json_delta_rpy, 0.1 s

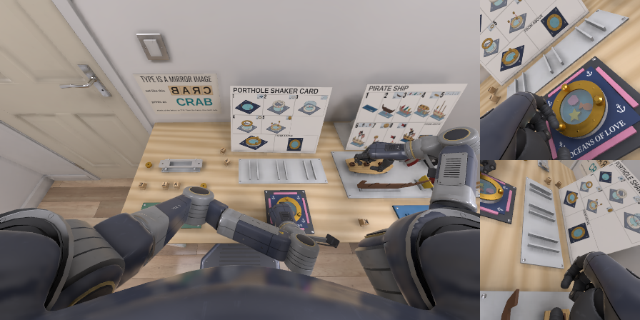R 414 -498 111, 0 0 -100, 49 87 0, 16, tips 17 25 107, 17 69 108, 7 44 74, -10 40 66, -22 39 59. L 228 -157 31, 1 0 -100, -100 0 -1, 16, tips 18 -25 106, 17 -68 108, 6 -43 74, -10 -40 66, -22 -40 59. Base. Head 0 58. Camera 101 -3 666, 53 0 -85, 0 -100 0

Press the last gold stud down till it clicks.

{"left": {"position": {"x": 0.2, "y": 0.9, "z": -3.3}, "grip": 0.17, "thumb": {"thumb_x": -0.9, "thumb_y": -0.1, "thumb_z": 0.0}}}
